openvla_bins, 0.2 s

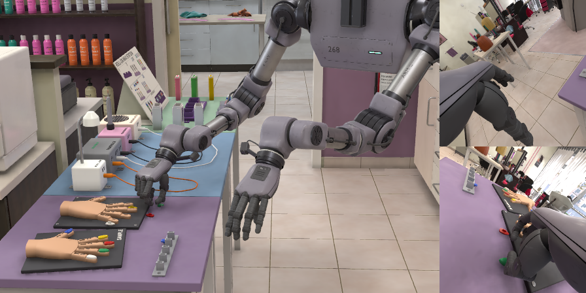R -190 169 1899, -7 100 5, -57 0 -82, 10, tips 15 29 108, 22 64 109, 5 44 74, -11 40 66, -27 37 59. L 56 172 1449, -9 97 21, 48 -14 86, 96, tips 15 12 123, 26 -105 124, 5 -106 125, -16 -106 122, -40 -102 103. Base. Camera 739, -2 -95 -30

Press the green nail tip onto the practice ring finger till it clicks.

126 129 126 128 128 128 28 128 128 128 128 128 128 128 128 128 128 128 128 128 128 128 128 128 128 128 128 128 255 128 128 128 128 128 128 128 128 128 128 128 128 128 128 128 128 128 128
